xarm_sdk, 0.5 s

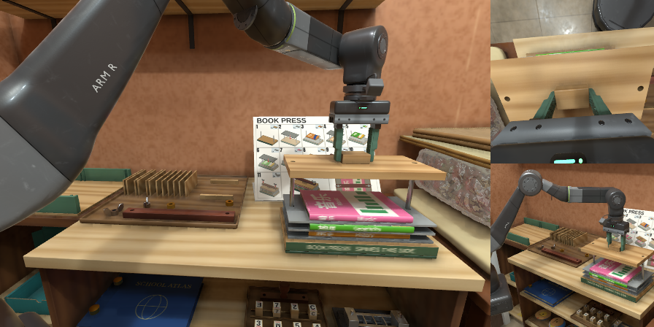R 664 -250 999, 0 0 -100, -46 89 0, 60. Base. Camera 73 -326 1118, 83 51 -24, 52 -85 0
arm.set_servo_cartesian([663.7, -250.1, 998.7, -179.9, -0.2, -152.3])
arm.set_gripper_position(462)
base.move(0.0, 0.0, 0.0)

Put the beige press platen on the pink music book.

arm.set_servo_cartesian([664.0, -249.9, 995.5, -179.9, -0.2, -152.8])
arm.set_gripper_position(384)
